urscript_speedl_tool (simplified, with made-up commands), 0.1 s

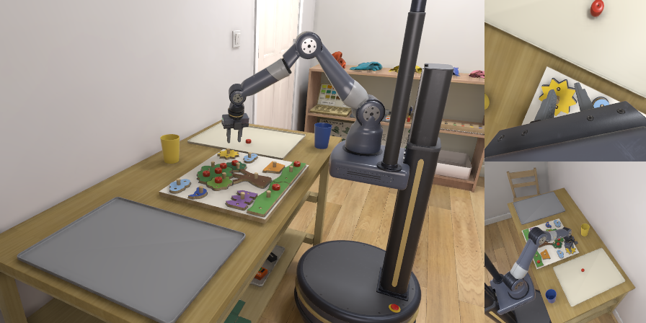R -33 542 1536, -7 97 24, 96 0 28, 38. Base. Camera 1449, 0 39 92, 100 -1 0

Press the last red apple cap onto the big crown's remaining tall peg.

speedl(in_tool([0.219, 0.170, 0.043, -0.03, -0.31, 0.14]), a=5)
rq_move(167)
set_base([0.000, 0.000, 0.00])
